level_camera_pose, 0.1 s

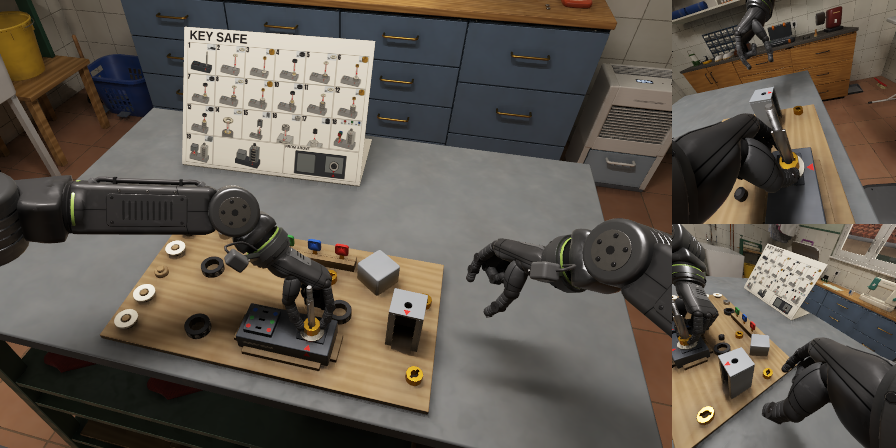R 195 496 390, -40 91 -8, -19 0 98, 30, tips 13 10 105, 13 69 105, 6 36 62, -8 34 56, -18 33 50. L -39 571 392, 4 89 -45, -99 -1 -11, 10, tips 13 -24 104, 13 -55 105, 6 -38 52, -9 -35 47, -18 -36 42. Base. Camera 638, 0 69 73, 100 1 0
R549624348460591492481500598030t500500500i500500500m500500500r500500500l500500500 L490643348504589455401499489010t500500500i500500500m500500500r500500500l500500500 B500500500

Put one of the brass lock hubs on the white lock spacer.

R549624348460591492481500598029l500501499 L490643348504589455401499489000t501487496i502513496
